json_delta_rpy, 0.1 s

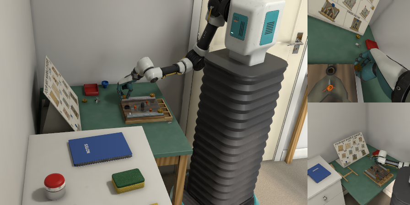R 408 -414 61, 0 0 -100, 58 -81 0, 11, tips 10 33 123, 27 58 125, -1 61 124, -9 41 58, -21 40 53. Base. Camera 1338 1000 978, -55 -68 -49, -80 60 6

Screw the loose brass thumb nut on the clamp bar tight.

{"arm": {"position": {"x": 0.9, "y": 0.0, "z": -0.3}, "rotation": {"roll": -0.1, "pitch": -0.1, "yaw": -1.2}, "grip": 0.00, "index": {"index_x": -0.5, "index_y": -1.0, "index_z": -0.3}, "ring": {"ring_x": -0.4, "ring_y": 0.8, "ring_z": -1.0}}}
